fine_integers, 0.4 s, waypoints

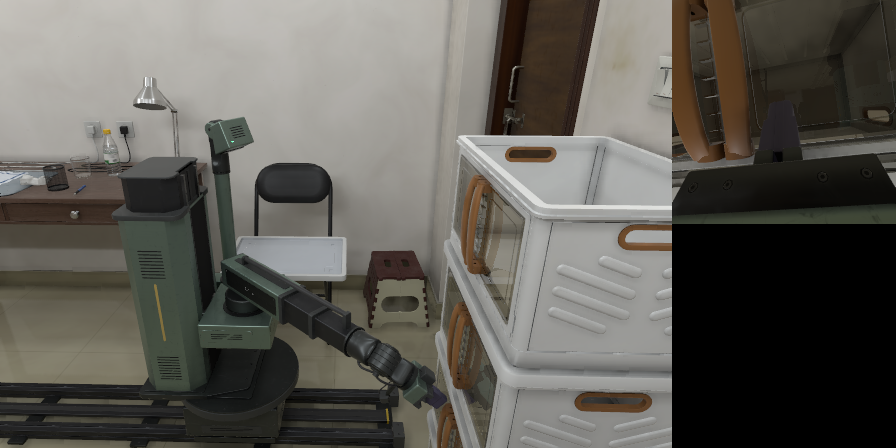R 631 -418 505, 76 -2 -64, 3 100 0, 0. Base. Camera 406 -1309 1344, -4 93 -38, 100 4 0
63083,-41761,50518,272,22711,-164,0,0,0,0

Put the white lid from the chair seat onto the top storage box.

59080,-41717,50583,140,22721,-97,0,16,1,0
